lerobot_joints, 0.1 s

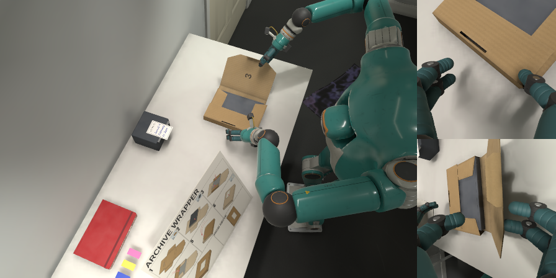R joints -17 72 18 128 82 -48 140, 378 -350 124, 56 41 -72, -26 -74 -62, 49, tips 0 -35 132, 12 34 134, -12 27 131. L joints 93 38 -99 110 -142 39 -44, 448 -67 52, 36 -51 -78, -92 -35 -19, 85, tips 0 52 145, 12 -50 147, -12 -50 146. Torso joints 468. Base. Camera 509 551 1239, 5 -44 -90, -100 -8 -2
{"right_j1.pos": -16.9, "right_j2.pos": 71.6, "right_j3.pos": 18.0, "right_j4.pos": 128.1, "right_j5.pos": 81.7, "right_j6.pos": -47.6, "right_j7.pos": 139.5, "right_grip.pos": 39, "right_thumb_x.pos": 0.0, "right_thumb_y.pos": -35.2, "right_thumb_z.pos": 132.2, "right_index_x.pos": 11.5, "right_index_y.pos": 34.2, "right_index_z.pos": 134.1, "right_middle_x.pos": -11.5, "right_middle_y.pos": 27.2, "right_middle_z.pos": 131.5, "left_j1.pos": 92.8, "left_j2.pos": 38.5, "left_j3.pos": -99.4, "left_j4.pos": 109.5, "left_j5.pos": -141.5, "left_j6.pos": 38.8, "left_j7.pos": -44.1, "left_grip.pos": 67, "left_thumb_x.pos": 0.0, "left_thumb_y.pos": 51.8, "left_thumb_z.pos": 145.4, "left_index_x.pos": 11.5, "left_index_y.pos": -50.5, "left_index_z.pos": 146.5, "left_middle_x.pos": -11.5, "left_middle_y.pos": -50.2, "left_middle_z.pos": 146.4, "t1.pos": 468.1, "forward.pos": 0.0, "left.pos": 0.0, "turn_left.pos": 0.0}

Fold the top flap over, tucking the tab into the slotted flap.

{"right_j1.pos": -14.6, "right_j2.pos": 71.6, "right_j3.pos": 17.1, "right_j4.pos": 129.3, "right_j5.pos": 81.5, "right_j6.pos": -47.3, "right_j7.pos": 142.2, "right_grip.pos": 40, "right_thumb_x.pos": 0.0, "right_thumb_y.pos": -34.6, "right_thumb_z.pos": 131.8, "right_index_x.pos": 11.5, "right_index_y.pos": 34.1, "right_index_z.pos": 133.3, "right_middle_x.pos": -11.5, "right_middle_y.pos": 30.3, "right_middle_z.pos": 133.5, "left_j1.pos": 92.0, "left_j2.pos": 37.7, "left_j3.pos": -99.7, "left_j4.pos": 109.2, "left_j5.pos": -143.8, "left_j6.pos": 40.7, "left_j7.pos": -43.6, "left_grip.pos": 70, "left_thumb_x.pos": 0.0, "left_thumb_y.pos": 55.2, "left_thumb_z.pos": 146.0, "left_index_x.pos": 11.5, "left_index_y.pos": -50.8, "left_index_z.pos": 146.5, "left_middle_x.pos": -11.5, "left_middle_y.pos": -50.0, "left_middle_z.pos": 146.4, "t1.pos": 467.5, "forward.pos": -0.2, "left.pos": -0.1, "turn_left.pos": 0.0}
